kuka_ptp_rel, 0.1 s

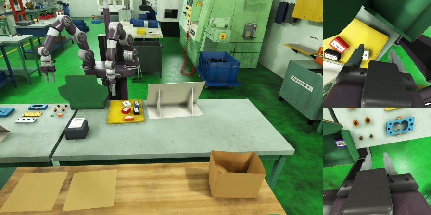R joints 42 14 13 114 4 37 -45, 324 -419 1061, 6 0 -100, 0 -100 0, 36. L joints -26 25 16 121 2 18 -46, 341 46 968, -1 -1 -100, -94 -34 1, 74. Torso joints 770. Base. Camera 1906 307 1695, -87 8 -49, 8 100 2

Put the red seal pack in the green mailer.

L: PTP_REL {A1 4.05, A2 1.52, A3 -0.17, A4 -1.86, A5 0.06, A6 0.50, A7 3.42}
